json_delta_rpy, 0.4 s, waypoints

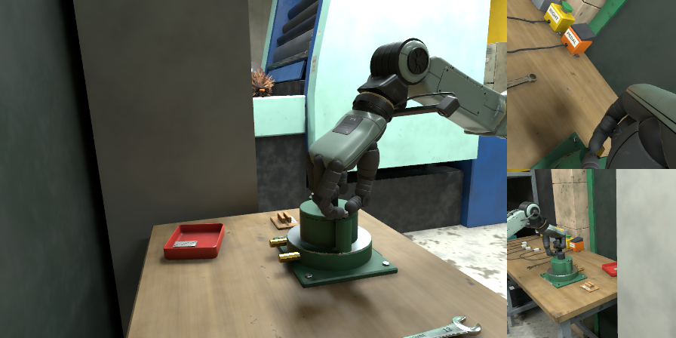R 690 154 916, 4 -9 -99, 92 39 0, 0, tips 23 42 128, 24 69 131, 8 54 77, -13 51 69. Camera 896 643 1110, -14 -97 -21, -99 15 -5

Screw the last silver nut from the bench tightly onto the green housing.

{"arm": {"position": {"x": -1.1, "y": -0.7, "z": -1.2}, "rotation": {"roll": -0.4, "pitch": -0.2, "yaw": -32.0}, "thumb": {"thumb_x": -0.2, "thumb_y": 6.7, "thumb_z": -2.9}, "index": {"index_x": 1.1, "index_y": -7.1, "index_z": -4.1}, "ring": {"ring_x": 0.0, "ring_y": 0.4, "ring_z": -1.1}}}
